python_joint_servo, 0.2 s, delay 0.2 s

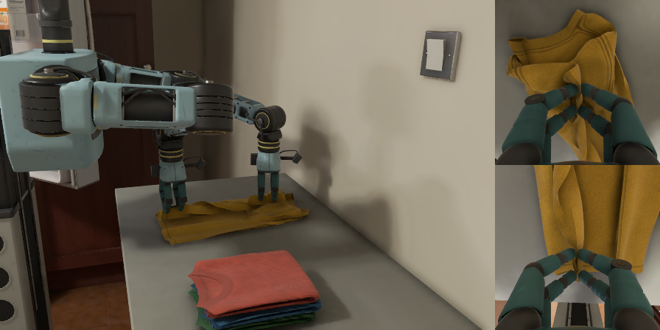R joints 88 4 -109 110 -98 73 9, 288 56 823, 0 0 -100, 15 -99 0, 0, tips 19 -9 129, 19 7 127, -19 9 128, -19 -8 128. L joints 80 16 -93 65 -96 81 -52, 552 70 831, 0 0 -100, -23 -97 0, 0, tips 19 10 129, 19 -6 128, -19 -8 129, -19 8 128. Torso joints 665. Base. Camera 233 -1050 1292, 22 93 -30, 98 -22 2
right.servo_j([1.544, 0.071, -1.896, 1.918, -1.713, 1.272, 0.151])
right.gripper.move(0.000)
right.move_thumb(0.019, -0.009, 0.129)
right.move_index(0.019, 0.007, 0.127)
right.move_middle(-0.019, 0.009, 0.128)
right.move_ring(-0.019, -0.008, 0.128)
left.servo_j([1.399, 0.274, -1.628, 1.142, -1.681, 1.405, -0.916])
left.gripper.move(0.000)
left.move_thumb(0.019, 0.010, 0.129)
left.move_index(0.019, -0.006, 0.128)
left.move_middle(-0.019, -0.008, 0.129)
left.move_ring(-0.019, 0.008, 0.128)
torso.move(0.665)
base.move(0.000, 0.000, 0.000)

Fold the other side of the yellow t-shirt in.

right.servo_j([1.529, 0.141, -1.902, 1.969, -1.757, 1.204, 0.136])
right.move_thumb(0.019, 0.007, 0.120)
right.move_index(0.019, -0.017, 0.113)
right.move_middle(-0.019, -0.018, 0.112)
right.move_ring(-0.019, 0.017, 0.113)
left.servo_j([1.402, 0.239, -1.641, 1.103, -1.688, 1.425, -0.917])
left.move_thumb(0.019, -0.007, 0.120)
left.move_index(0.019, 0.019, 0.112)
left.move_middle(-0.019, 0.019, 0.112)
left.move_ring(-0.019, -0.019, 0.112)
